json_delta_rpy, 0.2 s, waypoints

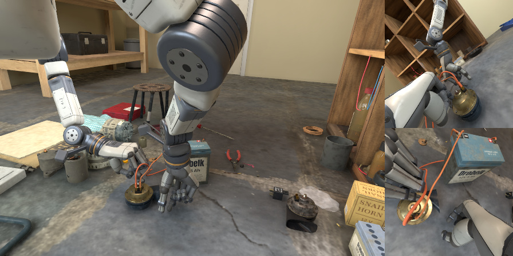R 281 -30 32, -45 -19 -87, 76 43 -48, 10, tips 15 29 125, 15 64 125, 6 44 74, -10 40 66, -21 39 59. L 242 72 64, 44 -37 -82, -62 53 -57, 0, tips 21 -44 80, 17 -49 125, 6 -43 74, -10 -41 66, -22 -39 60. Camera 116 -474 441, 43 83 -37, 89 -44 4

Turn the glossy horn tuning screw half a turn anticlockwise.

{"right": {"position": {"x": 0.0, "y": 0.1, "z": -0.4}, "thumb": {"thumb_x": 0.0, "thumb_y": 0.1, "thumb_z": 0.0}, "index": {"index_x": -0.1, "index_y": -0.2, "index_z": -0.2}, "middle": {"middle_x": -0.1, "middle_y": 0.0, "middle_z": -0.1}, "little": {"little_x": -0.7, "little_y": 0.1, "little_z": -0.5}}, "left": {"position": {"x": -3.9, "y": 3.4, "z": -9.2}, "rotation": {"roll": 1.0, "pitch": 1.0, "yaw": -0.6}, "thumb": {"thumb_x": 0.4, "thumb_y": -0.5, "thumb_z": 0.4}, "index": {"index_x": 0.1, "index_y": 4.0, "index_z": -1.3}, "middle": {"middle_x": 0.0, "middle_y": 0.0, "middle_z": -0.1}, "ring": {"ring_x": 0.0, "ring_y": 0.1, "ring_z": 0.4}, "little": {"little_x": 0.3, "little_y": -0.1, "little_z": 0.7}}}
